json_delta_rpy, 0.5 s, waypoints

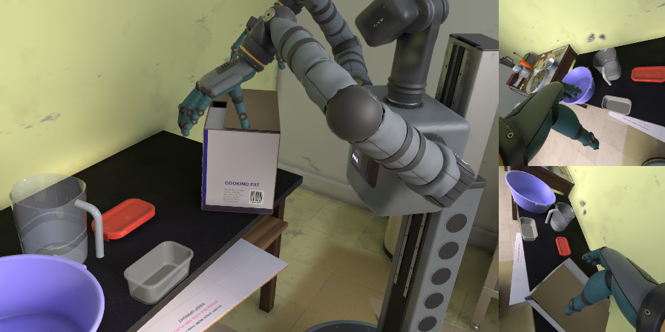R 258 -352 415, 0 0 -100, 100 0 0, 96, tips 15 -12 123, 21 106 124, 4 106 125, -13 107 122, -28 104 102. L 433 -16 406, 0 0 -100, -100 0 0, 96, tips 15 12 123, 21 -106 124, 4 -106 125, -13 -107 122, -28 -104 102. Camera 619 902 812, -24 -85 -46, -97 24 6

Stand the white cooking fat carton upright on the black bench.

{"right": {"position": {"x": -0.4, "y": -0.1, "z": -0.2}}, "left": {"position": {"x": -0.3, "y": -0.2, "z": 0.4}, "grip": 0.78, "thumb": {"thumb_x": 58.6, "thumb_y": -57.9, "thumb_z": -12.6}, "index": {"index_x": 3.0, "index_y": -25.7, "index_z": -14.2}, "middle": {"middle_x": 0.0, "middle_y": -22.2, "middle_z": -5.0}, "ring": {"ring_x": -1.0, "ring_y": -13.0, "ring_z": -5.0}, "little": {"little_x": -3.0, "little_y": -4.0, "little_z": -3.0}}}
